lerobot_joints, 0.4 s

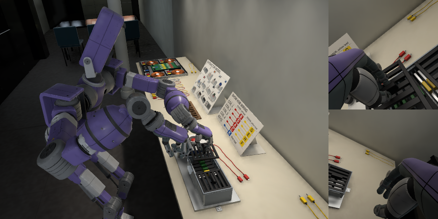R joints 111 65 -55 101 77 -83 22, 552 -305 365, 1 0 -100, 98 18 1, 20, tips 15 29 124, 24 65 125, 7 64 125, -10 40 66. L joints 103 11 -81 80 37 -92 88, 609 -6 158, -1 0 -100, -93 -37 1, 5, tips 15 -37 124, 24 -57 125, 6 -57 125, -10 -43 55. Torso joints 404. Base. Camera 701 -896 883, -26 83 -49, 96 26 -6
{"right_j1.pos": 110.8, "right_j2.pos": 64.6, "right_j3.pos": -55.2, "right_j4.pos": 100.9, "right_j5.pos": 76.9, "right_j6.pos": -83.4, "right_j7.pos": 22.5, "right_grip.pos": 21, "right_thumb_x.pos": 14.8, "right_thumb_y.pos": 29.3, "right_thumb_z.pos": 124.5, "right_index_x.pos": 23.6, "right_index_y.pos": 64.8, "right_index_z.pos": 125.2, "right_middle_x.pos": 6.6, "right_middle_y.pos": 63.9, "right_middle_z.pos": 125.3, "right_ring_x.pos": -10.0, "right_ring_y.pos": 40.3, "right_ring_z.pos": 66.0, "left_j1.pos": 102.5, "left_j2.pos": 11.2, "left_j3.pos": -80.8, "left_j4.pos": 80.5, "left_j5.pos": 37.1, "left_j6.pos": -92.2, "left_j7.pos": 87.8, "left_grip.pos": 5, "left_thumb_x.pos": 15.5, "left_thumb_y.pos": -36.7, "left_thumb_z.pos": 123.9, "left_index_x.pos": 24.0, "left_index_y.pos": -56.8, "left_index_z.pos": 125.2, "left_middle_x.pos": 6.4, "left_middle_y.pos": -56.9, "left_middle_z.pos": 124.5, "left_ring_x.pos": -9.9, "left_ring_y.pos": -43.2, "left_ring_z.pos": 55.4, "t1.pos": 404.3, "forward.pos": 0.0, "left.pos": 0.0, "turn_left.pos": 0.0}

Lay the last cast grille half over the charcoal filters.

{"right_j1.pos": 110.7, "right_j2.pos": 67.7, "right_j3.pos": -54.4, "right_j4.pos": 101.7, "right_j5.pos": 78.3, "right_j6.pos": -84.7, "right_j7.pos": 22.2, "right_grip.pos": 21, "right_thumb_x.pos": 15.1, "right_thumb_y.pos": 29.2, "right_thumb_z.pos": 124.1, "right_index_x.pos": 24.0, "right_index_y.pos": 64.9, "right_index_z.pos": 125.2, "right_middle_x.pos": 6.6, "right_middle_y.pos": 64.6, "right_middle_z.pos": 124.7, "right_ring_x.pos": -10.2, "right_ring_y.pos": 40.5, "right_ring_z.pos": 65.8, "left_j1.pos": 100.4, "left_j2.pos": 4.2, "left_j3.pos": -82.5, "left_j4.pos": 70.9, "left_j5.pos": 34.4, "left_j6.pos": -90.6, "left_j7.pos": 91.5, "left_grip.pos": 0, "left_thumb_x.pos": 17.2, "left_thumb_y.pos": -51.8, "left_thumb_z.pos": 118.7, "left_index_x.pos": 22.5, "left_index_y.pos": -49.1, "left_index_z.pos": 122.3, "left_middle_x.pos": 5.8, "left_middle_y.pos": -49.3, "left_middle_z.pos": 120.6, "left_ring_x.pos": -9.9, "left_ring_y.pos": -43.2, "left_ring_z.pos": 55.4, "t1.pos": 404.5, "forward.pos": 0.0, "left.pos": 0.1, "turn_left.pos": 0.0}
